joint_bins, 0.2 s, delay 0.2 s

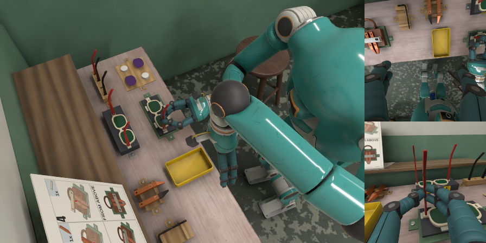R joints 44 27 -31 131 -32 -71 139, 566 -119 79, 99 1 -12, 1 -100 1, 0, tips 0 -8 144, 12 6 146, -12 6 146. L joints 144 62 -85 94 -62 98 -26, 494 116 243, 0 0 -100, 0 -100 0, 126, tips 0 75 145, 12 -74 147, -12 -74 147. Torso joints 360. Base. Camera 677 396 934, -16 -49 -86, -95 31 0

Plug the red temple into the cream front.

128 128 128 128 128 128 128 0 128 118 132 128 136 131 128 137 131 128 128 128 128 128 128 128 255 128 128 128 128 128 128 128 128 128 128 128 128 128
